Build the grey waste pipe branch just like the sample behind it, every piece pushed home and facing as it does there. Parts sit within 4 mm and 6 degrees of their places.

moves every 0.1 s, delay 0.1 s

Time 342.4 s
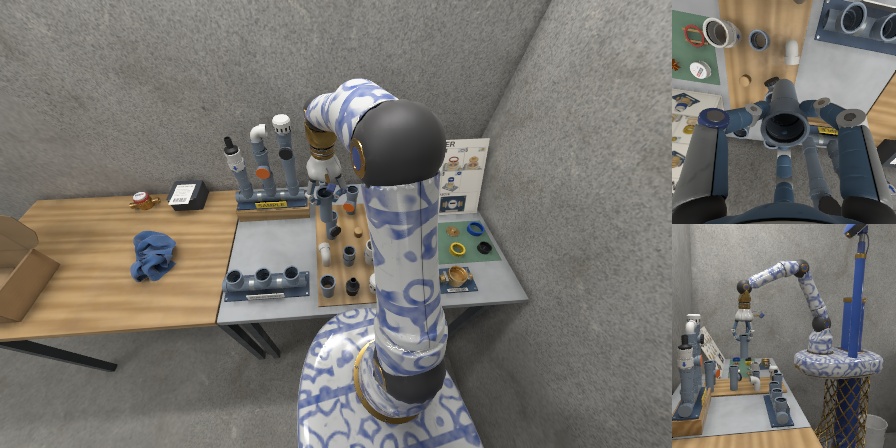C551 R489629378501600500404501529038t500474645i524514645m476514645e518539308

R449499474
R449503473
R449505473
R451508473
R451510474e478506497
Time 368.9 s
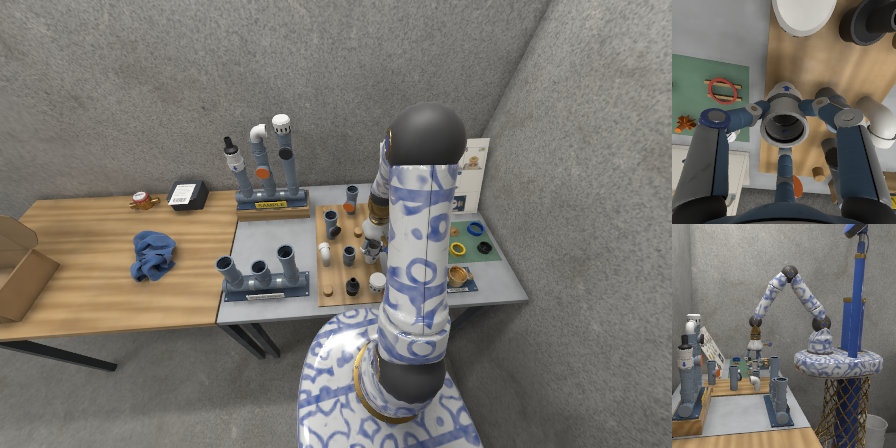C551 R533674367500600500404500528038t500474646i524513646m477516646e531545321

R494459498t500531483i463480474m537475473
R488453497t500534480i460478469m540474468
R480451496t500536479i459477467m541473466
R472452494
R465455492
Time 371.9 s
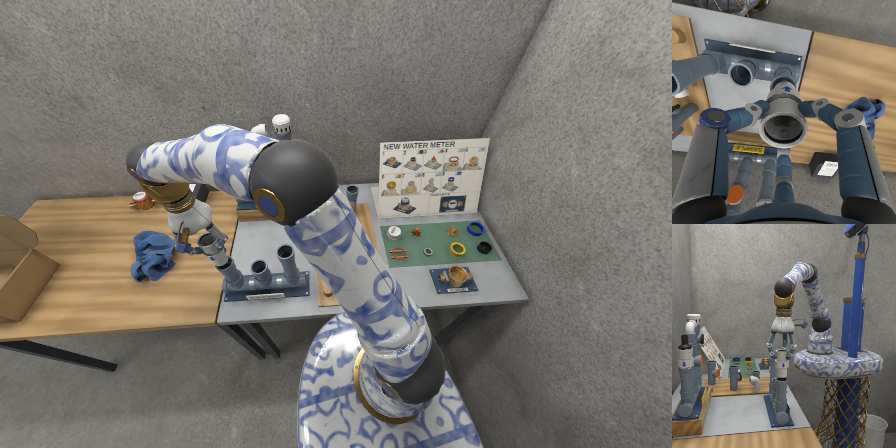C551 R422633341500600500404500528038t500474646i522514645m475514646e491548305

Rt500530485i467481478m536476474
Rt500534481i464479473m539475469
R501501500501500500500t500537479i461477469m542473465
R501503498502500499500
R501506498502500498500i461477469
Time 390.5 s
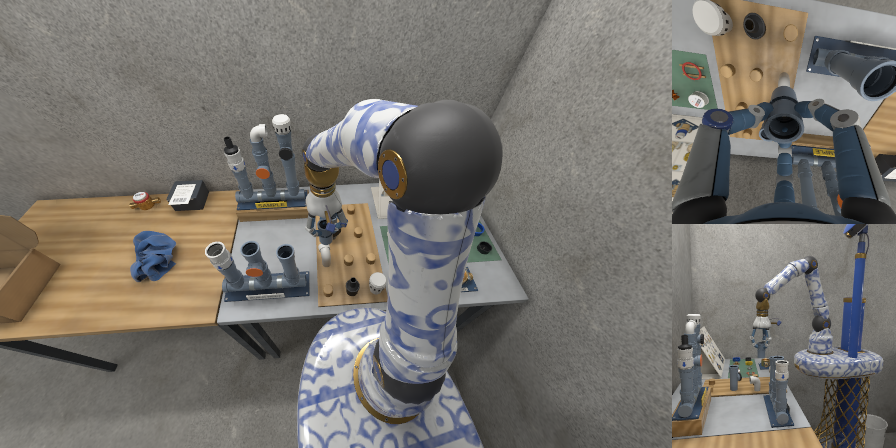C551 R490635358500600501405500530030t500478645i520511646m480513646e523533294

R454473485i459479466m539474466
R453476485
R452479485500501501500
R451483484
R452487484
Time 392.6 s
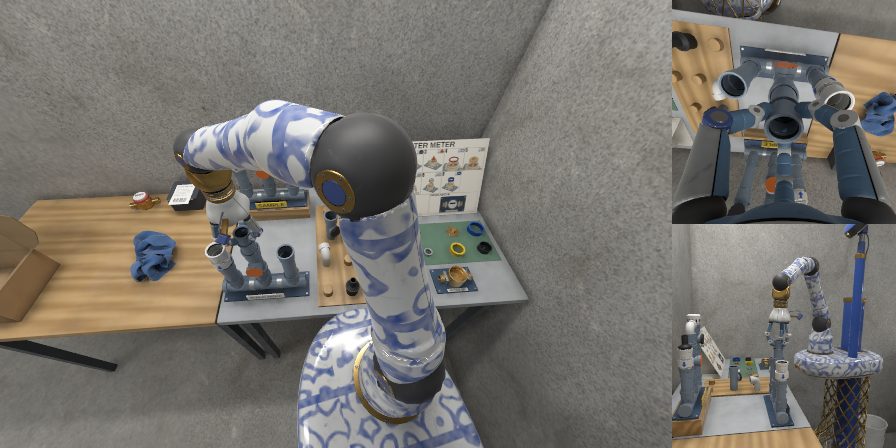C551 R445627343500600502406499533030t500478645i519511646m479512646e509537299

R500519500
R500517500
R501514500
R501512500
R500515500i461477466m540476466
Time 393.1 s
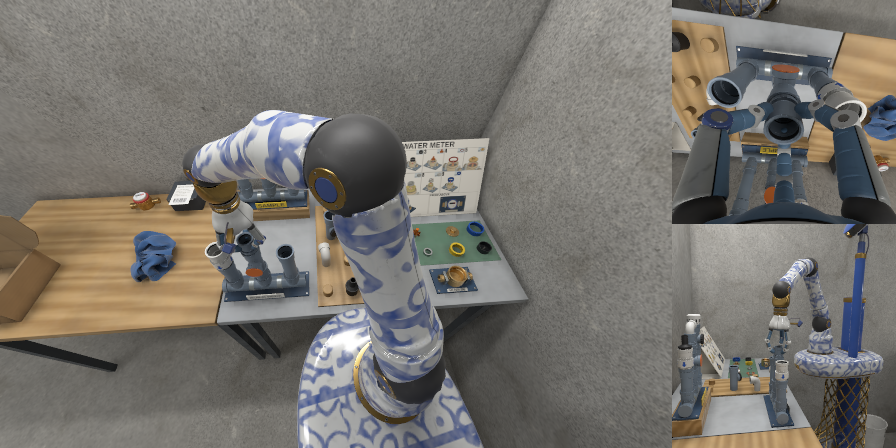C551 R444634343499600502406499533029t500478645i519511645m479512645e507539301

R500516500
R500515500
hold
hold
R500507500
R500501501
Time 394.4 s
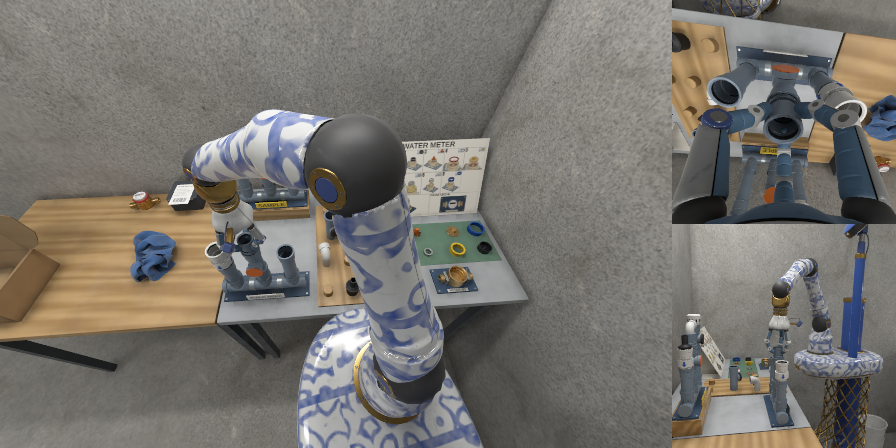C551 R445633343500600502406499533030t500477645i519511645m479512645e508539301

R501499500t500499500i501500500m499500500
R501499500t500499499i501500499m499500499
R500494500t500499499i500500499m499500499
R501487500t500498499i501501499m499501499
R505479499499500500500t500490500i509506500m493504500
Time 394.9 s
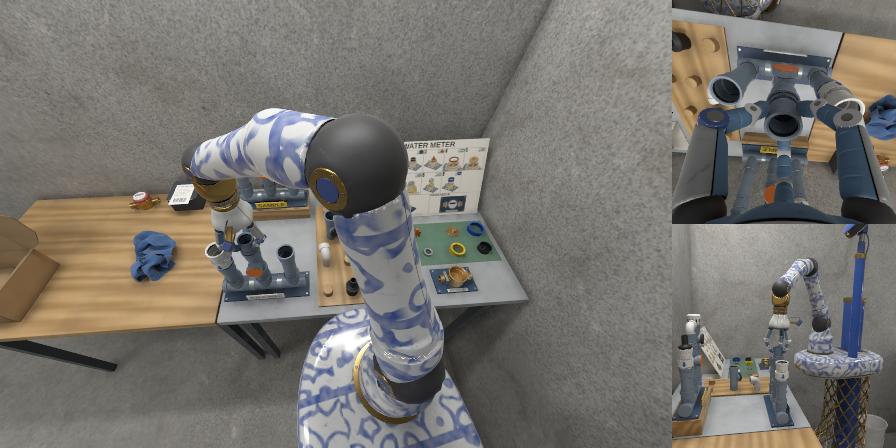C551 R445631343500600502406499533039t500472645i523513646m475515646e508538300

R512475499t500485501i514508500m489506500
R527485498t500488501i514508500
R541499498499501499500t500495501i506504501m495503501
R548511497499504499500i501500501
R550519497499507500500
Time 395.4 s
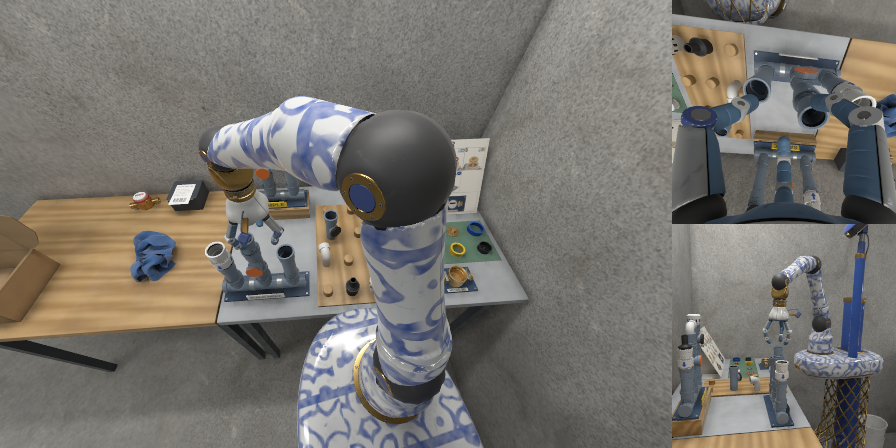C551 R460627342500600500406500535065t500460646i536521647m465520646e517534292

R549524497499511500500
R548527497500515499500
R546529497500516499500i499500500
R546530497500516499500
R545531497500516499500
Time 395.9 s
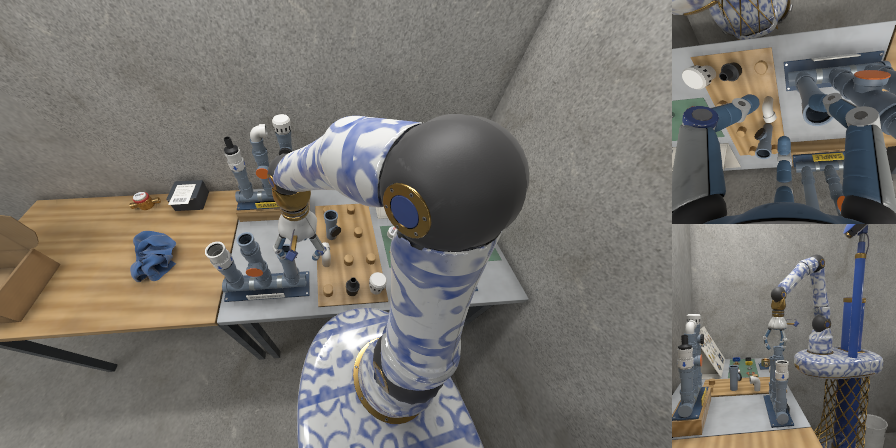C551 R483640340500600500416500555064t500460646i535520647m465520647e523531287

R544532497500516500500
R542534498500515500500
R540536498500515499500
R536536498500516499500
R532534497500516499500
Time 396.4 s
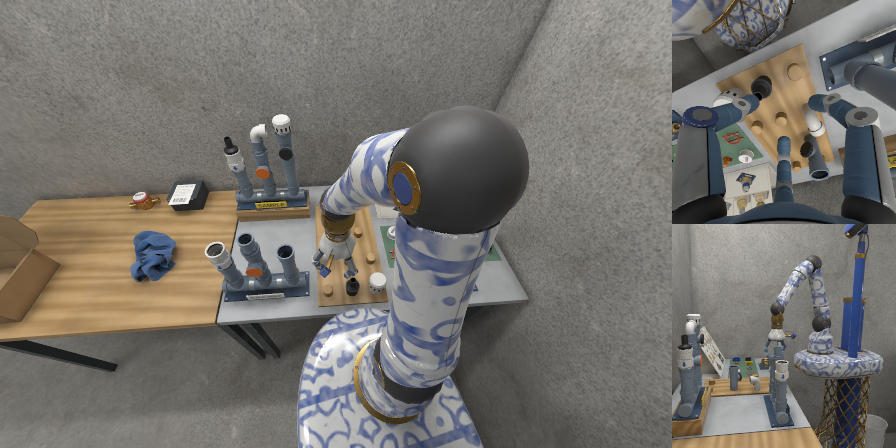C551 R505658339500600500435500576064t500460646i534520647m465520647e526532291

R525530498500516499500
R518525498500515500500
R510519499501513500500
R505513500501510499500
R501506500500505499500
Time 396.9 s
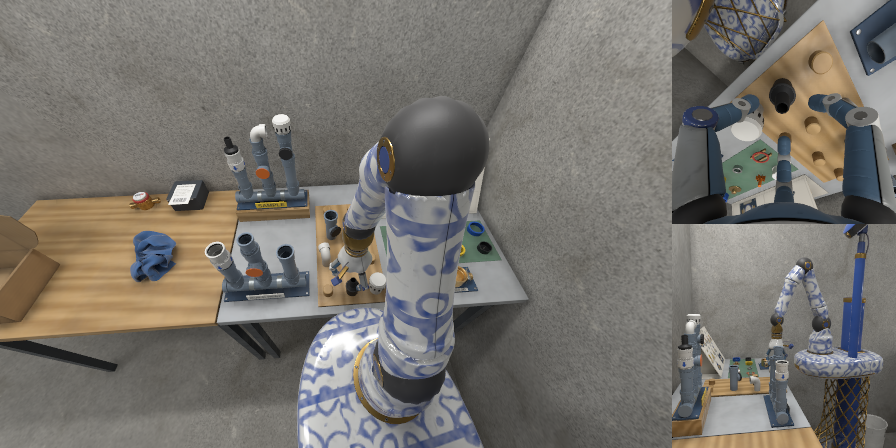C551 R515672338500600500459500591064t500460646i534520647m465520647e524536304

hold
hold
R501509500t500502500i497498500m502498500
R501519500t500508500i492495500m507496500
R501523500500500501500t500511500i489494500m510494500
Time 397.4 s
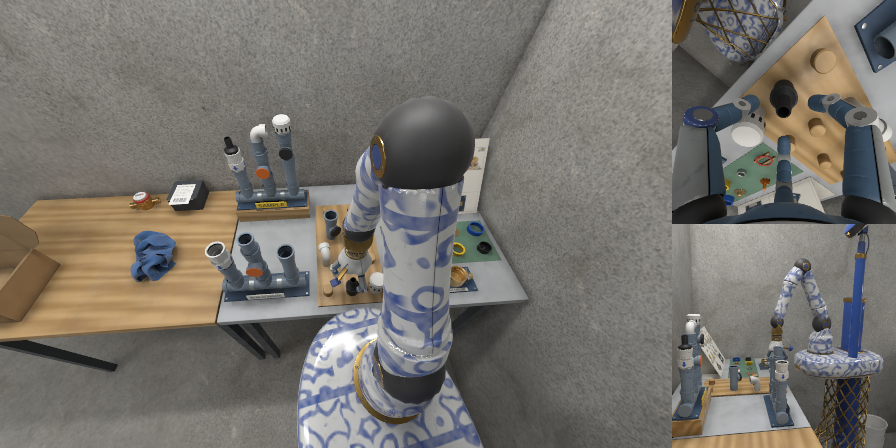C551 R516675339500600500460501592061t500461646i533519647m466519647e524537306

R501522500501500501500t500511500i489494500m511494500
R501517500t500511500i489494500m511494500
R500510500t500511501i489493500m511494500
R500504500t500511501i489493500m511494500
Rt500512500i495497500m510494500
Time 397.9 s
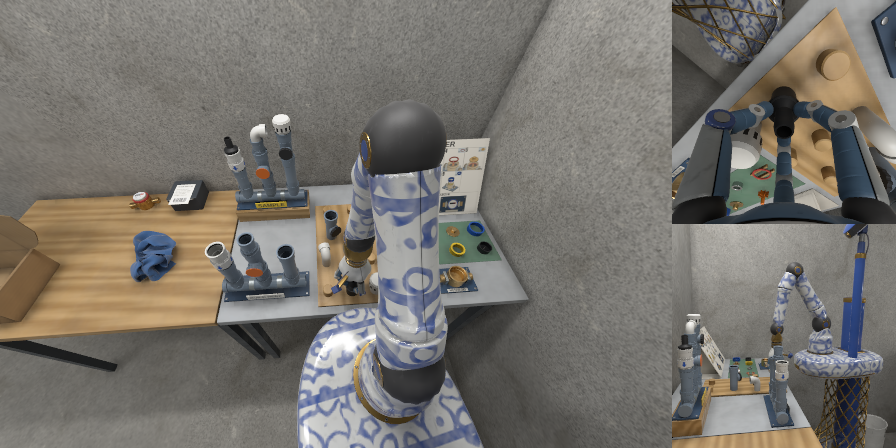C551 R516684338500600500460500592025t500479647i517510647m482511647e522543316

Rt500507499i494497499m505497499
Rt500504498i494497497m505497497
Rt500509495i486491492m512492492
R500499500t500514492i481488488m518489488
R500493500
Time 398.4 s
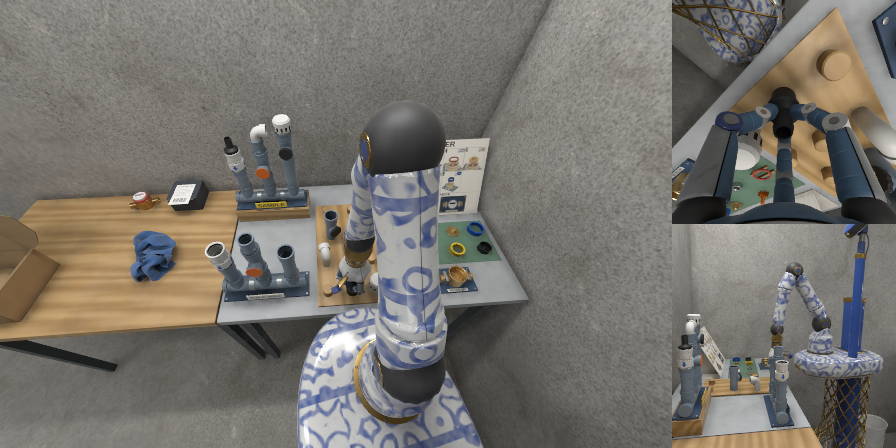C551 R516684338499600500460500592016t500484647i513508647m486509647e522543316

R500486500m517490490
R500477499t500514493
R499469500m517489490
R495460500t500515492i481488488m518489489
R491454500t500516492
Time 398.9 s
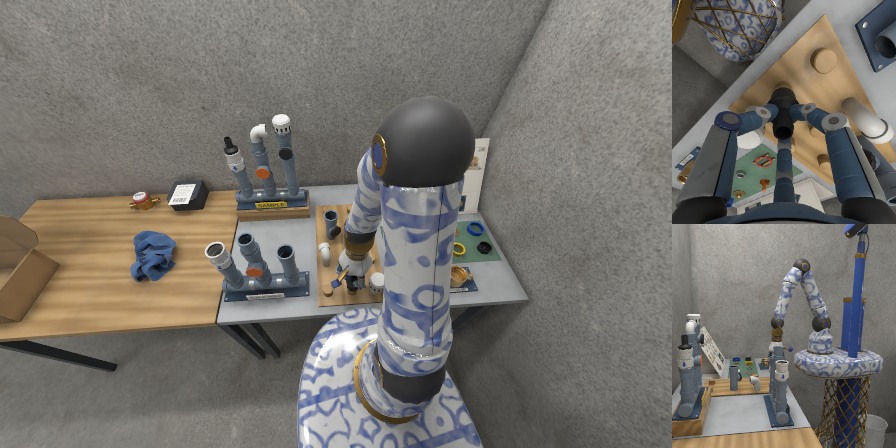C551 R516673338499600501460499592015t500484647i513508647m487508646e524537306

R486451501
R481450501
R475451501
R471452501
R467455502
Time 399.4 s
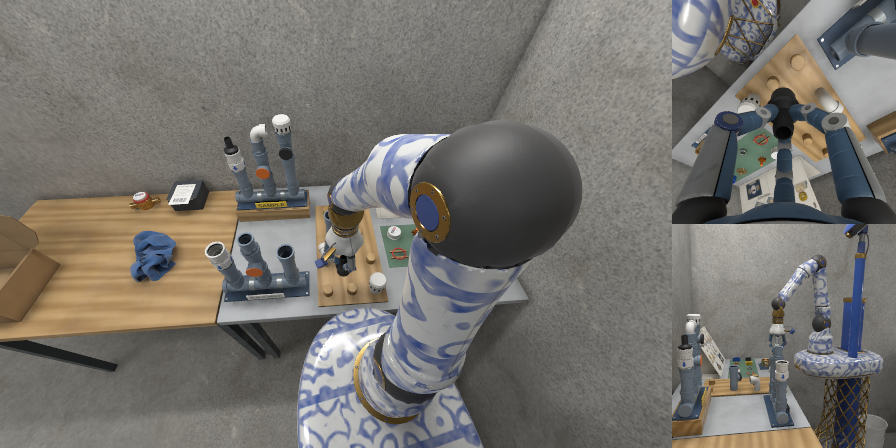C551 R506647339500600501460499592015t500484647i513508647m487509646e528531283

R464457502
R460460502
R457463502
R455466502
R454468502
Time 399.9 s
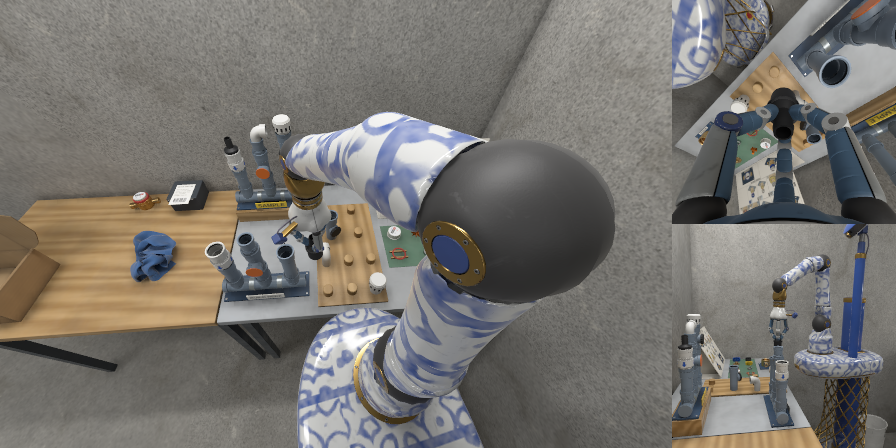C551 R486625339500600501460499592015t500484647i513508647m487509646e528530277

R452471502
R450474502
R449477502
R448480502
R447484502i481487487m517488489
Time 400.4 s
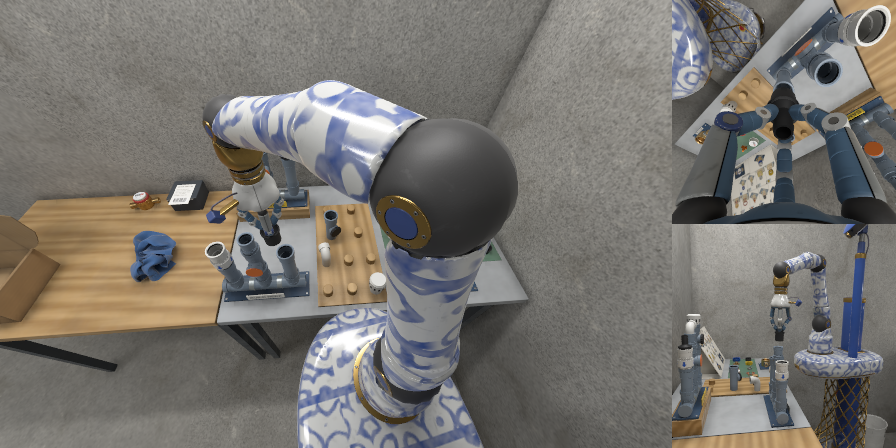C551 R461611340500600500460500592015t500484647i513508647m487509646e521532286

R446489503
R445495502
R446503502
R452514502
R460523502
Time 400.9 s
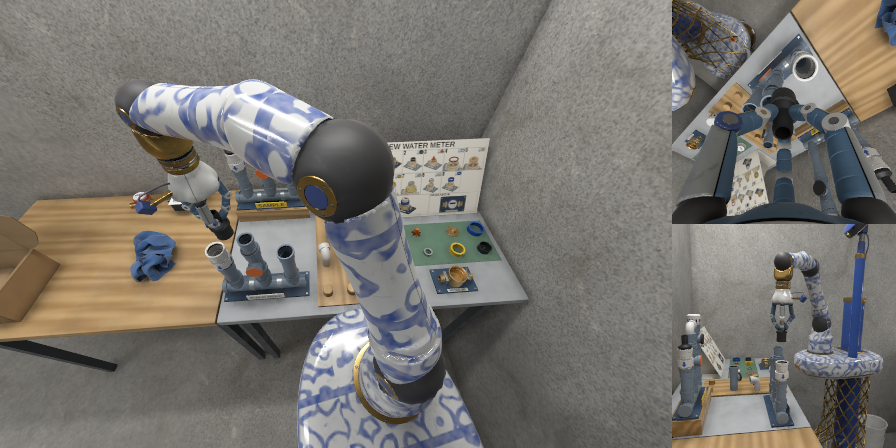C551 R433608341501600500460500592015t500484647i512507647m486508646e505539300

R474527501
R486527500
R494521500
R498515501
R500507501
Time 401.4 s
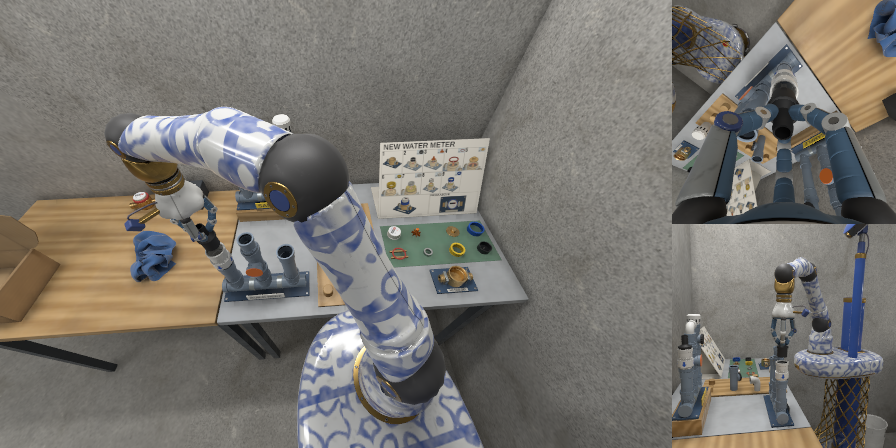C551 R422620341500600500460500592015t500484647i512507647m486508646e494546305

R501502500
hold
hold
R500502500499500501500
R499504500498500501500
R499508500
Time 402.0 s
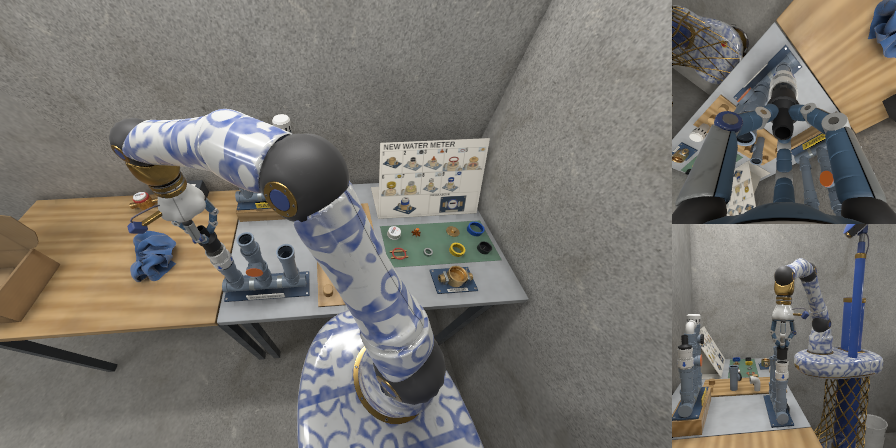C551 R422622341499600500460500592015t500484647i512507647m486508646e495546306

R500513500i482486488
R501517500
R500518500
R500519500
R500518500
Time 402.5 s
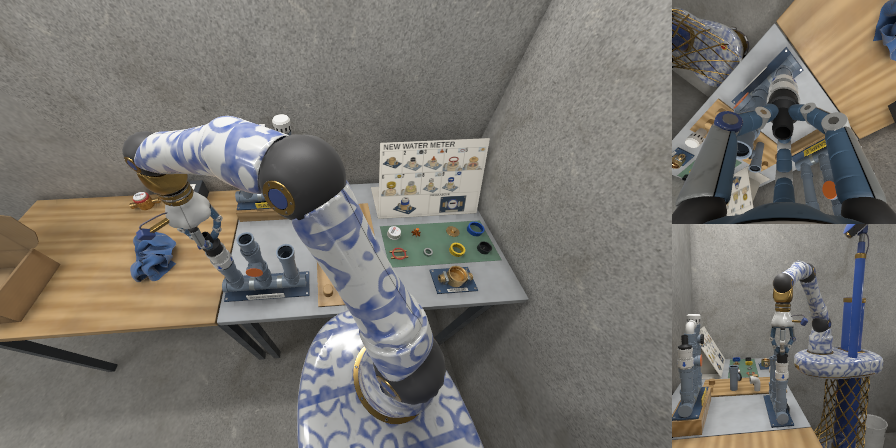C551 R422629341499600498460501592015t500484647i513507647m487508646e493548307

R500516500
R500515500
R500517500i481489488m518489489
R500518500
hold
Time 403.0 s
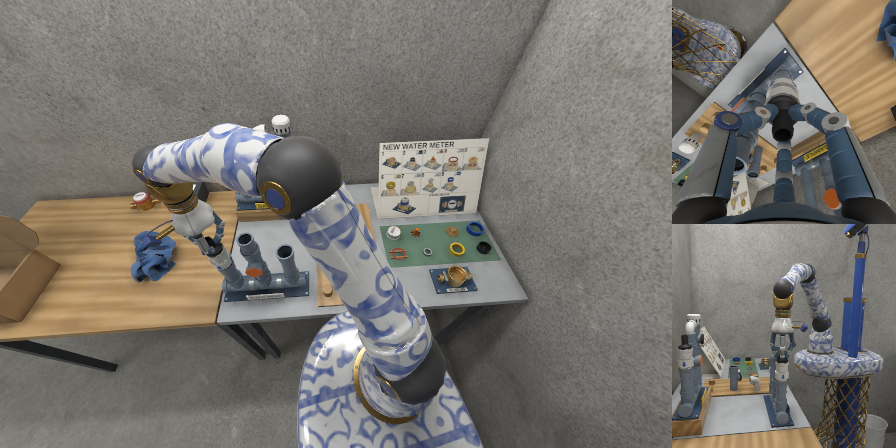C551 R421634342498600499460500592014t500484646i512507646m487508645e492549308

hold
hold
R500508500
R500500500
R500496500
R500494500
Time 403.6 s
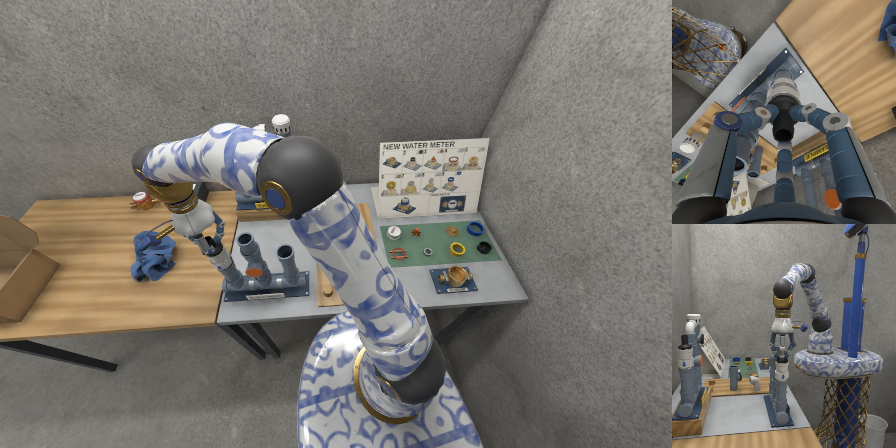C551 R422633341499600498460501592015t500484646i512508646m487509645e493548308

hold
R500495500
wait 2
R500496499t500512494i485491492m514491492
R500497499t500504498i495497497m505497497
R500498500t500499500i501500500m499500500
R500497500t500499500i501501500m499501500
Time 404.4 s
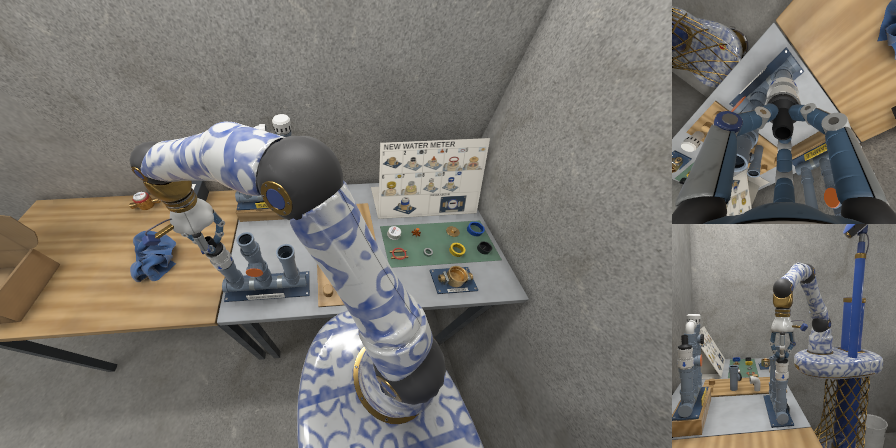C551 R422633341499600498460501592016t500483647i512508647m486509646e493548307

R500492500t500499500i501501500m499501500
R501486500t500498499i502501499m499501499
R503477501500499499500t500495499i506503499m496502499
R508471504501498499500t500490500i511506500m491505500
R519474513501497500500t500486500i514508500m486507500
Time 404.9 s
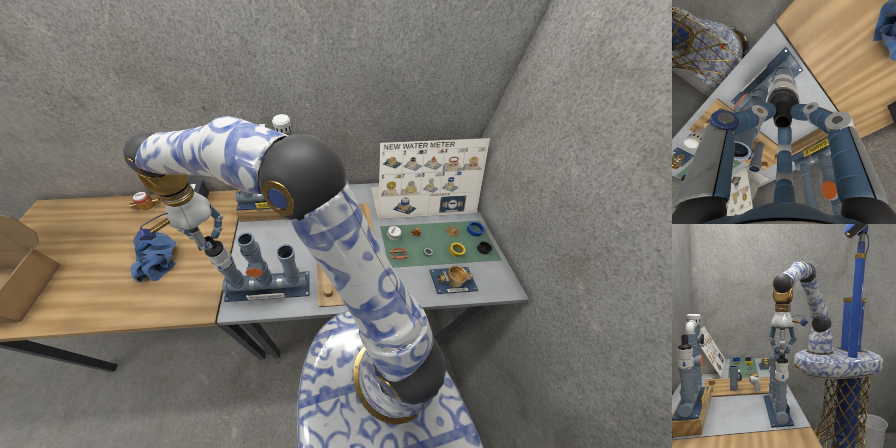C551 R422627342499600499460501592023t500480647i515510646m483511646e494547306

R532481522500496500500t500484500i516509501m484508501
R542494529500495499500t500483500i516509500m483509500
R546505532501495499500t500486500i514507500m487507500
R546513533501495499500t500491500i509505500
R545517532500495500500
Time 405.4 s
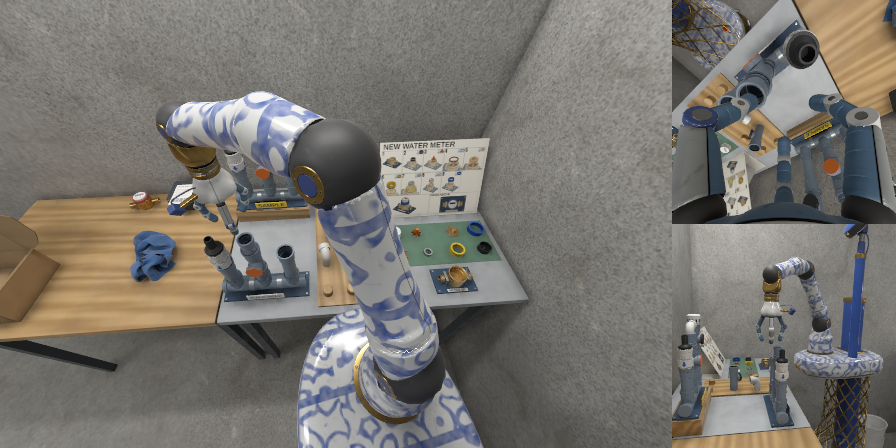C551 R439620353499600500453500588070t500456647i537522647m463522647e504542306

R545520531500495500500i502501500m498501500
R544522530500496499500
R543524530500496499500
R542526530500495500500
R542527529500495500500
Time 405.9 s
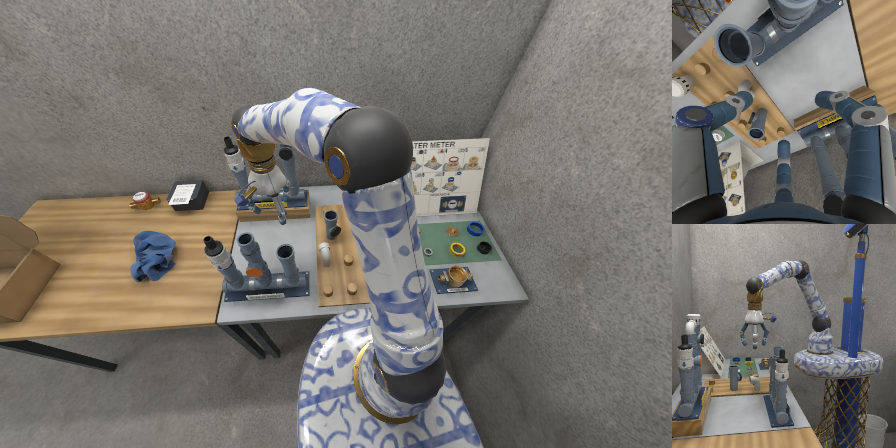C551 R462631370500600500446500584079t500452647i541524647m459524647e512542312

R542528529501495499500
R541530529501495499500
R540531528500495500500
R538530526500495500500
R534528523501496500500
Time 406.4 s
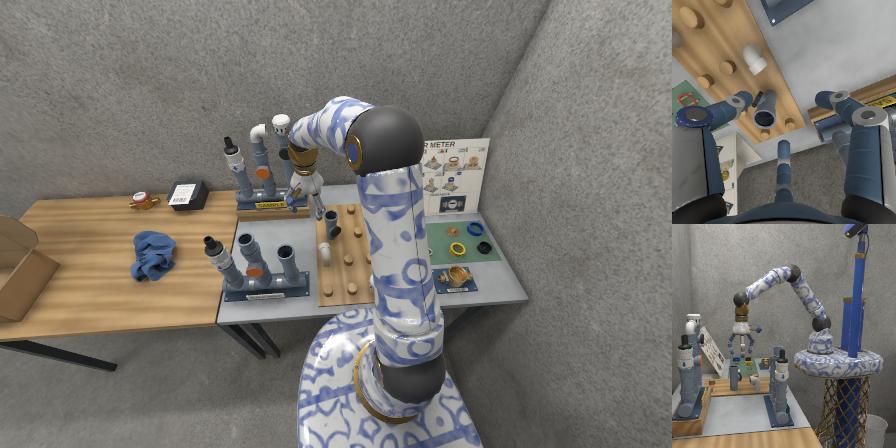C551 R484646385500600499438500578079t500452647i541524647m459524647e519547322

R527525518501496500500
R520521514501495500500
R513516509501496500500
R507511505500497500500
R503505502
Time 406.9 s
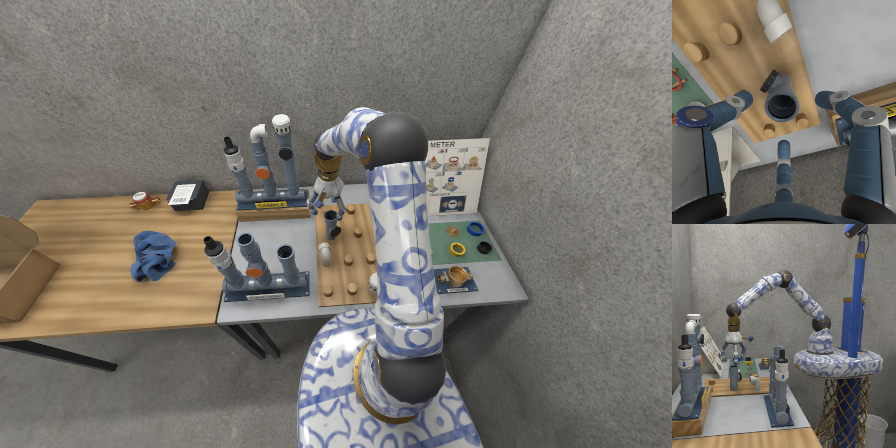C551 R497659394499600500432500573079t500452647i541524647m459524647e524554330

hold
hold
hold
R499509499501500499500t500506500i495497500m505497500
R499518499t500511500i490494500m510494500
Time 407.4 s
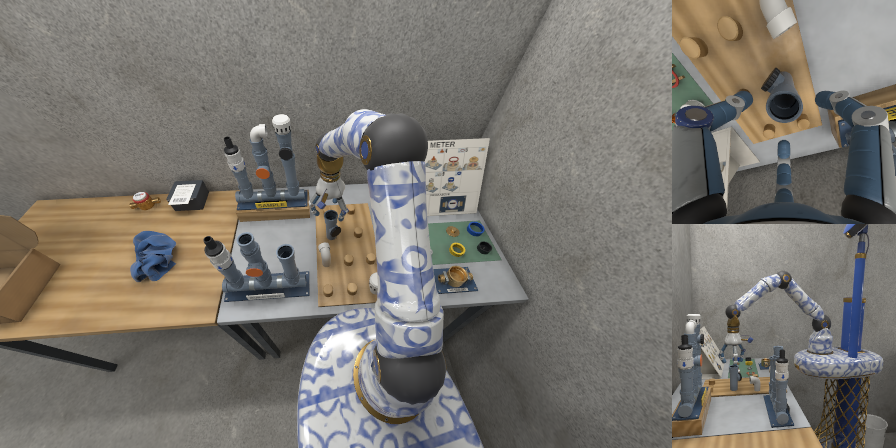C551 R498660395499600500431500572079t500452647i541524647m459524647e524555331

R498522499t500512500i490494500m510494500
R499520499t500512500i489494500m510494500
R500516499t500513500i489494500m511494500
R500510500t500512500i489494500m511494500
Rt500505499i495497499m505497499
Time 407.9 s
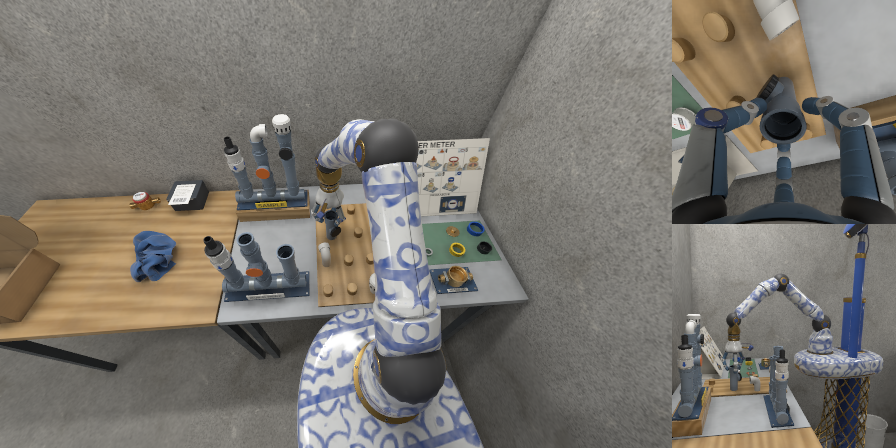C551 R497670395500600500431500572044t500471647i526515647m473515647e522558335

R500501500t500517492i479488489m521488489
Rt500529483i465480475m536479475
Rt500532481i462478471m539478471
Rt500532481i461478470m540477470
R500499500t500533480i460477468m541476468
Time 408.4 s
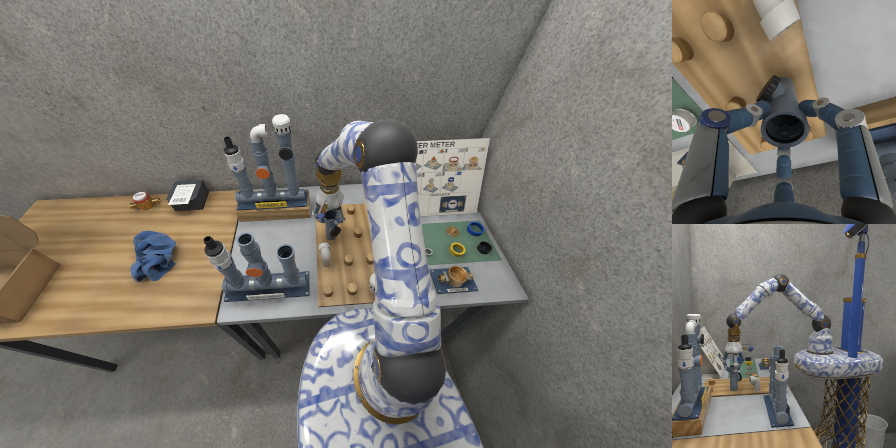C551 R497671395500600500431500572038t500475645i523514646m475514646e522559335

R500494500
R500487500i460476468
R500478499500502500500
R499470498500504500500
R497463495500506500500
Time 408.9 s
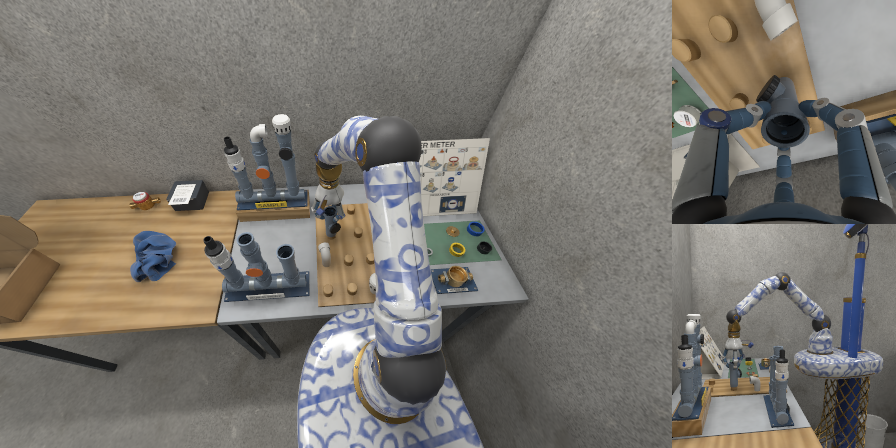C551 R497663394500600501433500574037t500475645i523514646m475514646e523555331

R494458491500507500500
R490456484500507500500
R487456478499508500500
R484459474499508500500
R482461472500508500500
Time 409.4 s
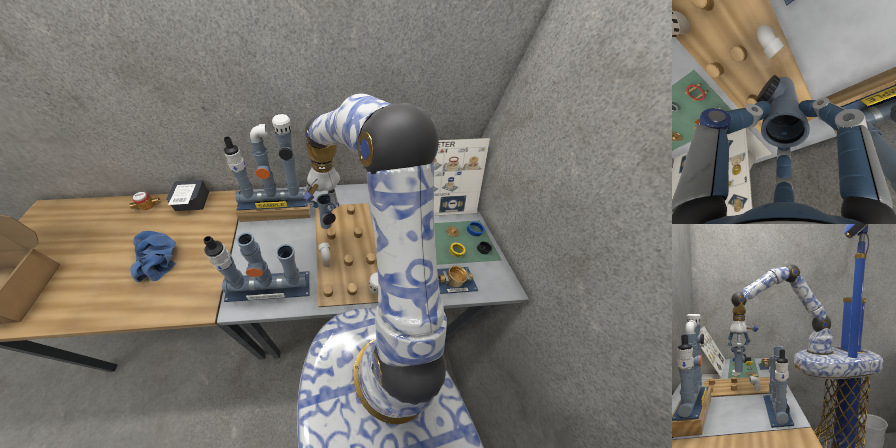C551 R493642387500600501442500582037t500475645i523514646m475514646e522546321

R480464469500508500500t500532481m542477467
R480466466499508500500
R479469465499508500500
R478471464499508500500
R477473462499508500500
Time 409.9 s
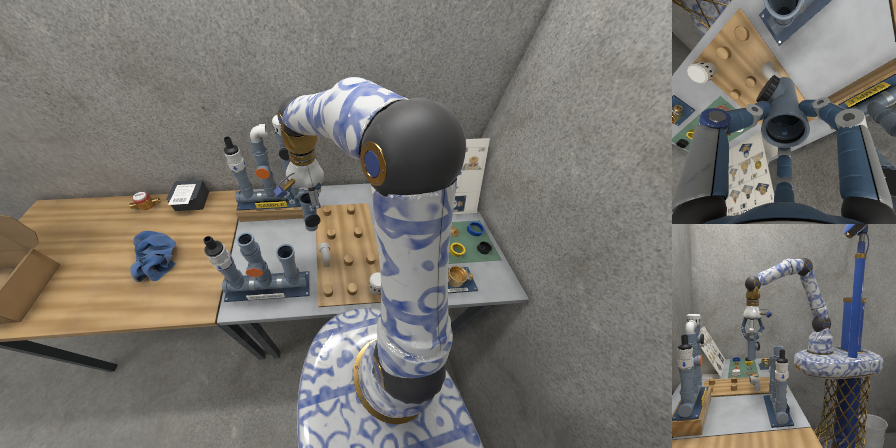C551 R482625369500600501455499589037t500475645i523514646m476515646e521537304

R476476461499507500500
R477481462499507500500
R478486465499508500500
R481492470499508500500
R485498476500508500500i459477468m541476467
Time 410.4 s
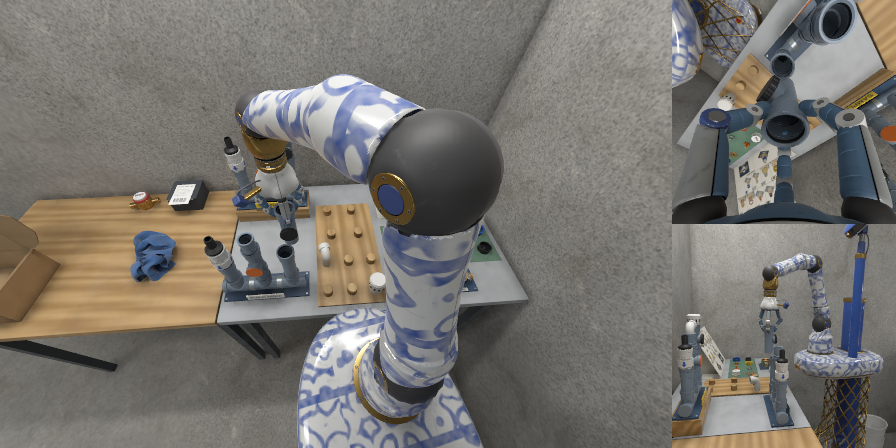C551 R470614350501600500468500595037t500475645i523514646m476515646e521532291

R491504485500506500500
R496507493499505500500
R498505498
hold
hold
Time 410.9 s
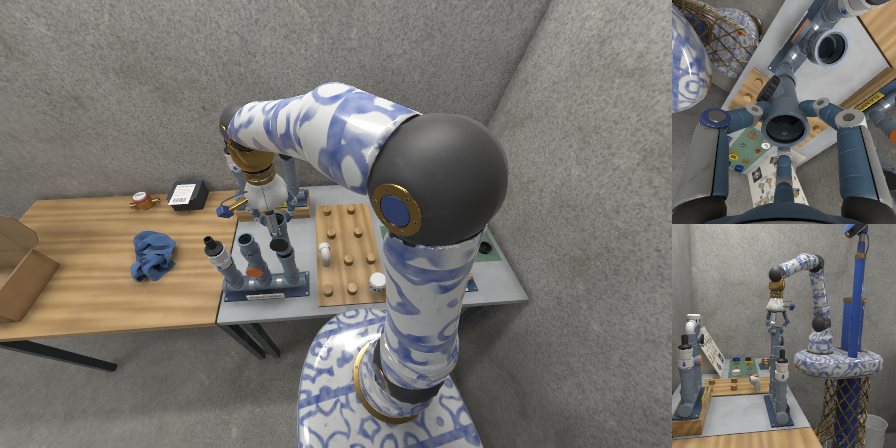C551 R467616344501600500476501597037t500475645i523514646m475514646e521532288

hold
R501502500501500501500
R501505500502500501500
R501509500
R500513500
R500517500
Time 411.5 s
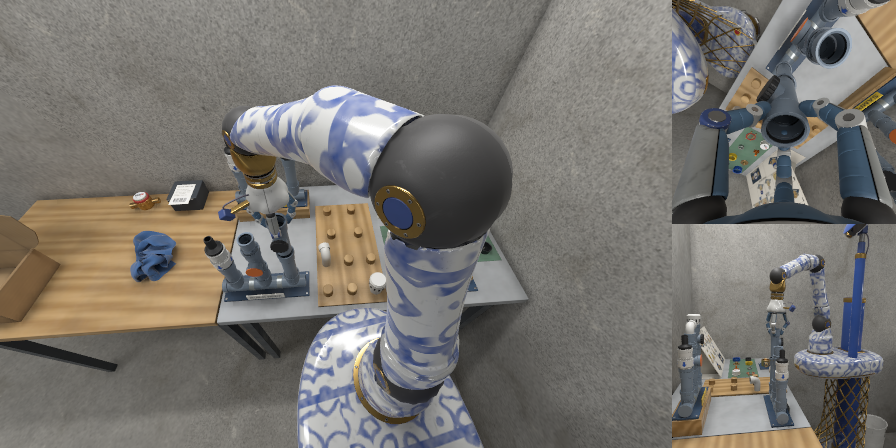C551 R467619344500600502476499597037t500475645i523514646m475514646e521532288

R500519500
R500519500
R500517500
R501514500
R501512500
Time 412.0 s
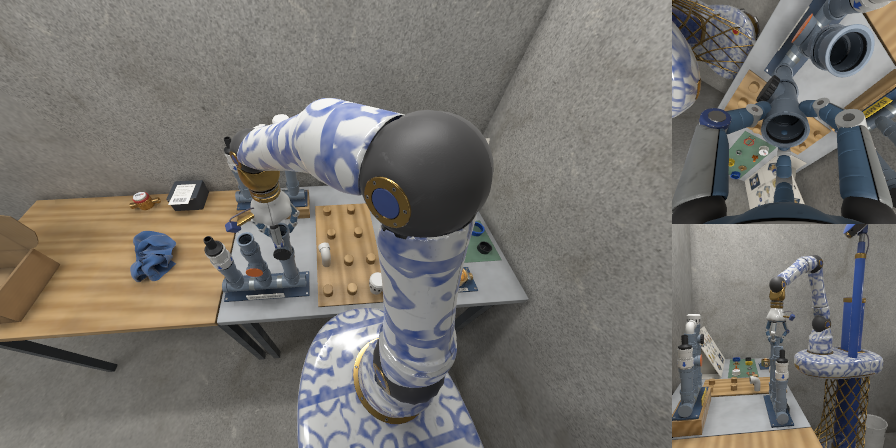C551 R467628344500600501476499597037t500475645i523514646m475514645e520533291

R500515500t500532481i460476468m541476469
R500516500
hold
hold
R500508501
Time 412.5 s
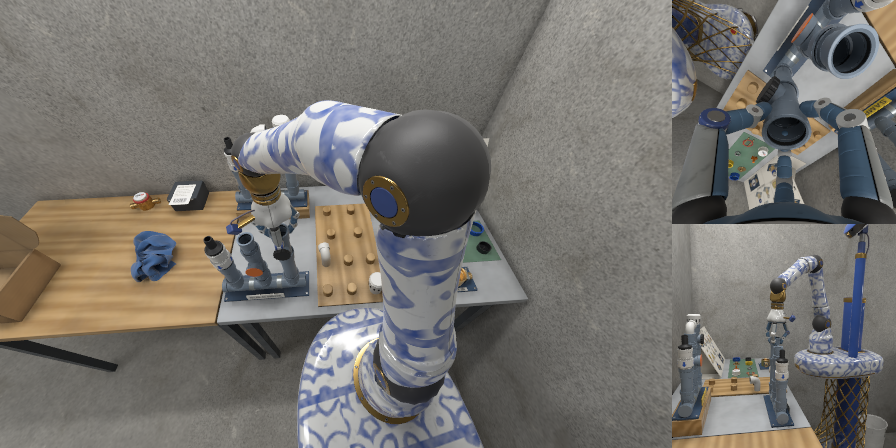C551 R467629345500600502476498597037t500476644i523515645m475515645e519533292

R500501501
R500498501
R500497500500500500500
R500497500
R500497500
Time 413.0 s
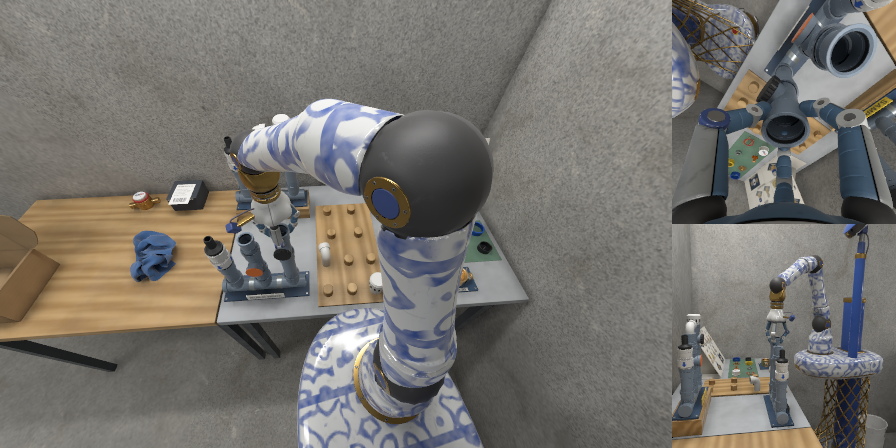C551 R467628344500600502476498597037t500475645i523514645m475514645e520533290

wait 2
Rt500518492i477486488m524486488
R500498500t500501500i499500500m501500500
R500499500t500499500i501500500m499500500
Rt500499500i501500500m499500500
R500494500t500499499i501500499m499500499
R501487500500499500500t500498499i501501499m499501499
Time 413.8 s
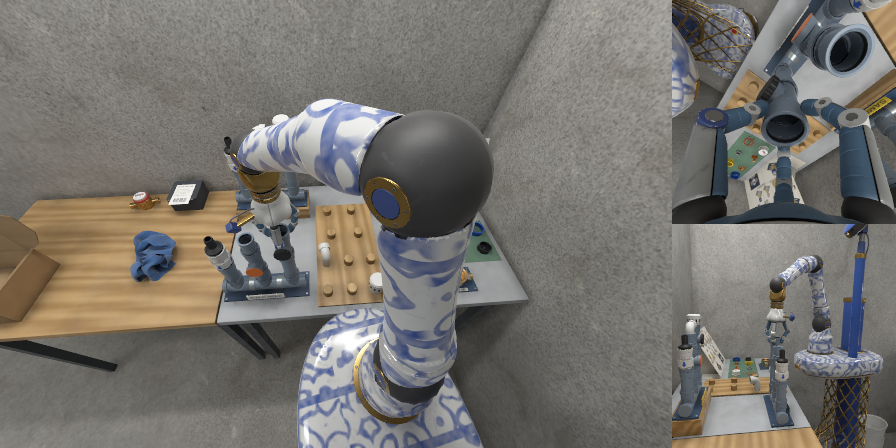C551 R467627344500600502476498597043t500473645i526515646m473516646e520533290

R502477499499496500500t500490500i508505500m493505500
R505469499499493500500t500482500i514508500m487508500
R517468499499489500500t500479501i518510500m483510500
R531473498499485500500t500485501i513507500m488507500
R543490497499483500500t500493501
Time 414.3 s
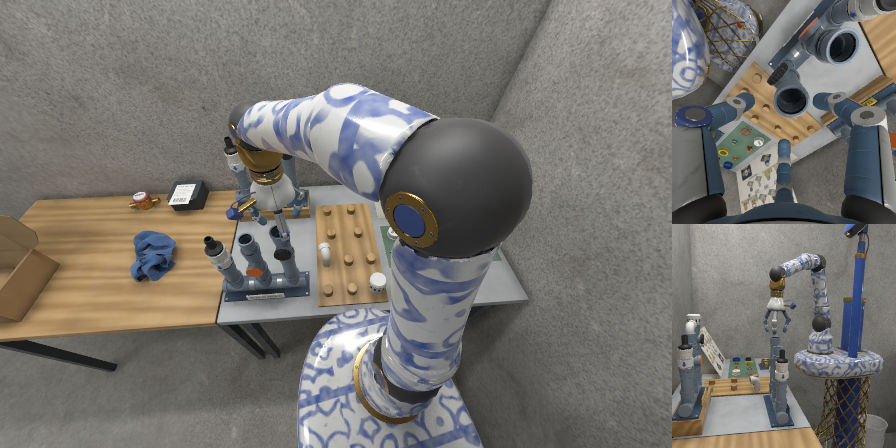C551 R472614344500600501464499593080t500452646i541524646m458524646e523531285

R550508497500483500500i502501501
R551522497500484500500
R549528497500484499500
R546532497500484499500m500500501
R544535497500484499500
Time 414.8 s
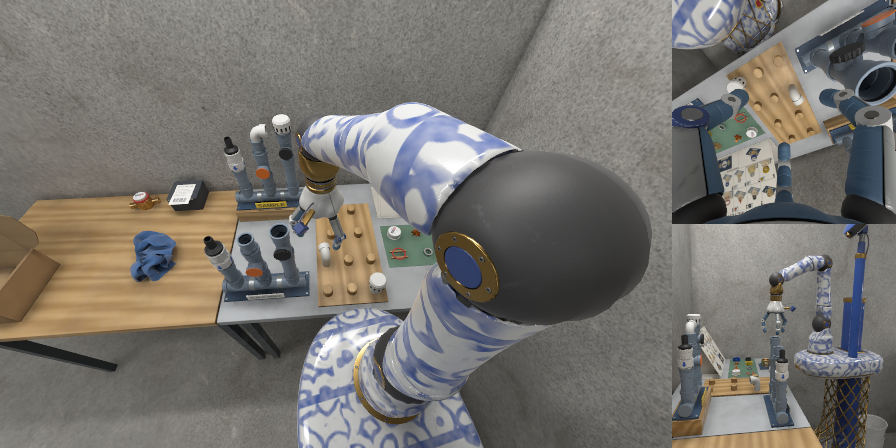C551 R497622343499600501438499578089t500448647i545526647m455526646e530530274

R542537497500483499500
R540539497500483499500
R538540497500484499500
R537542497500484499500
R535544498500483499500
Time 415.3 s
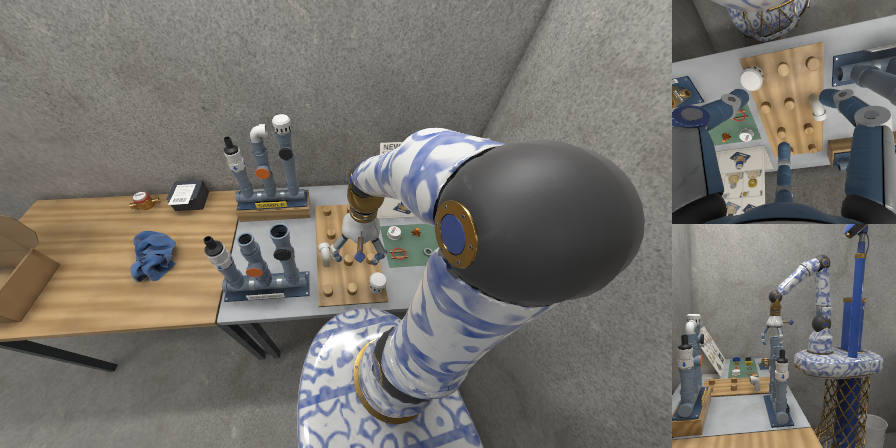C551 R518642341498600500417499556089t500448647i545526647m455526647e531530277

R533545498500483499500
R528544499501484499500
R523542499501484499500
R517536499500484499500
R511530499500484499500
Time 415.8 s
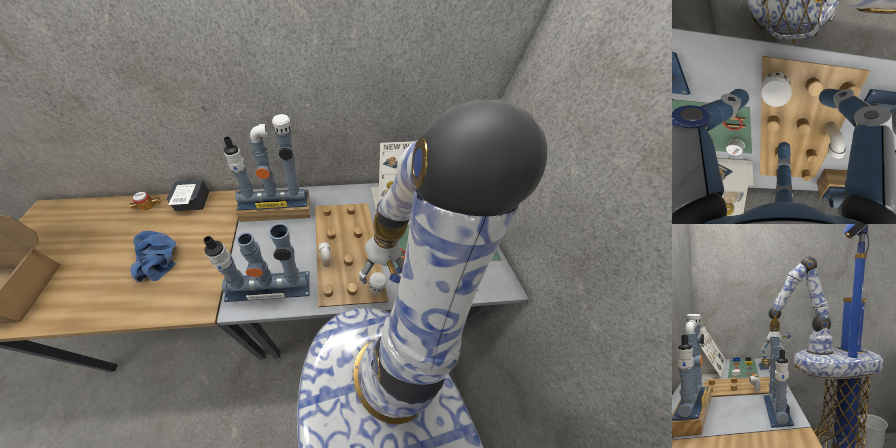C551 R534667340499600499404499526089t500448647i545526647m455526647e532534299

R505522500501486500500
R502514500501490500500
R500506500500495500500
hold
hold
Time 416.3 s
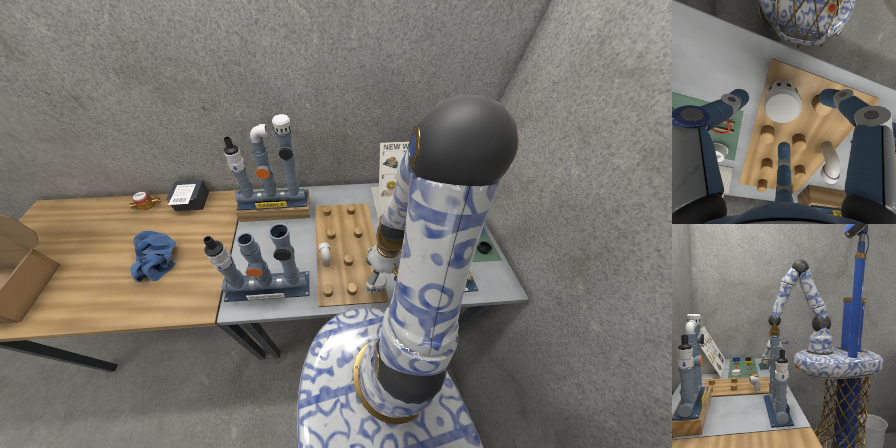C551 R535674340499600499401499511089t500448647i545526647m455526647e534537306

hold
R501508501501500499500t500506500i496497500m504497500
R501515501t500511500i491495500m509494500
R501519501t500512500i490494500m510494500
R500518500t500512500i490494500m510494500
R500514500501500499500t500512500i489494500m511494500
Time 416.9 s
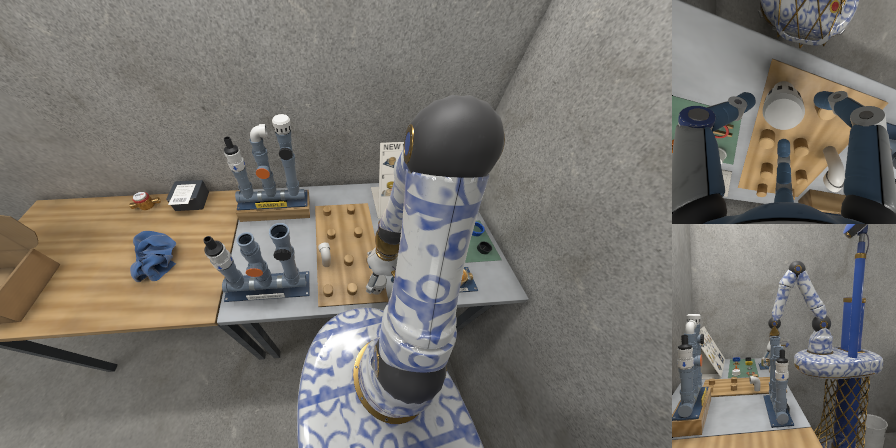C551 R536679340500600500401500511071t500457647i538522647m462522647e534540312

R500508500t500512500i489494500m511494500
R500503500t500504499i494497498m506497498
Rt500516494i479488491m521488491
Rt500529486i464479478m536479478
Rt500537479i457475468m543475468
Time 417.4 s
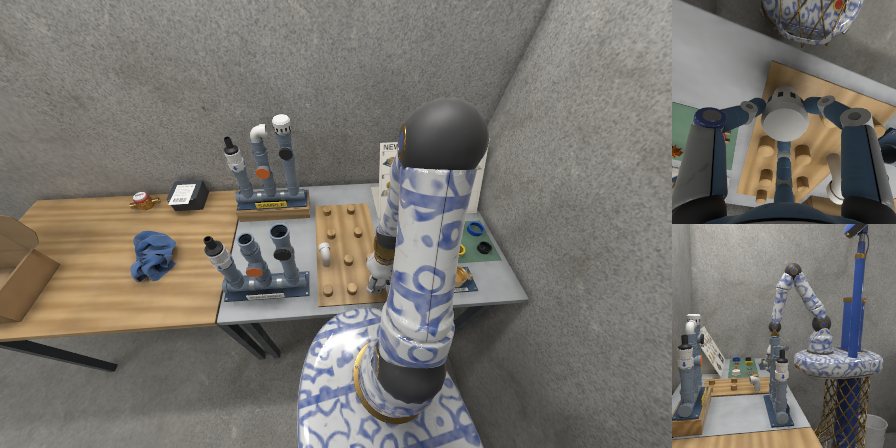C551 R536683340501600501401501511048t500469646i528516646m472516646e533542316

Rt500536480
R500499500t500535481
R500494500t500534481i458475469
R500487500
R499477500
